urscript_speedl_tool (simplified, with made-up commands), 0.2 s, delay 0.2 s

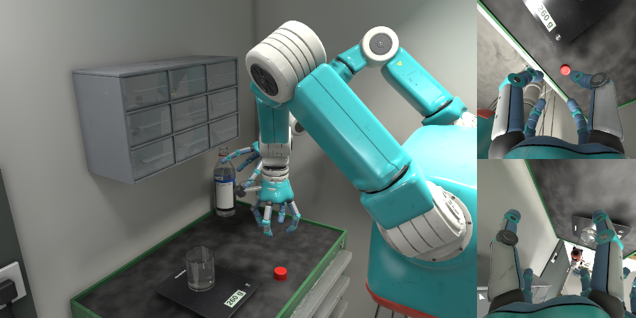R 4 411 1006, -69 71 -13, 13 -6 -99, 126, tips 0 -73 123, 72 0 123, 0 72 123, -72 0 123. L 77 463 810, 0 100 -1, -89 0 45, 56, tips 0 35 123, 35 0 123, 0 -35 123, -35 0 123. Camera 639, -1 34 94, 100 2 0

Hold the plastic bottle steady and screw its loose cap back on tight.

right: speedl(in_tool([0.046, -0.059, 0.029, 0.31, -0.26, -0.29]), a=5)
right: rq_move(0)
right: set_thumb([0.000, 0.000, 0.000])
right: set_index([0.000, 0.000, 0.000])
right: set_middle([0.000, 0.000, 0.000])
right: set_ring([0.000, 0.000, 0.000])
left: speedl(in_tool([-0.031, -0.009, 0.076, 0.01, 0.00, -0.48]), a=5)
left: rq_move(141)
left: set_thumb([0.000, 0.000, 0.000])
left: set_index([0.000, 0.000, 0.000])
left: set_middle([0.000, 0.000, 0.000])
left: set_ring([0.000, 0.000, 0.000])
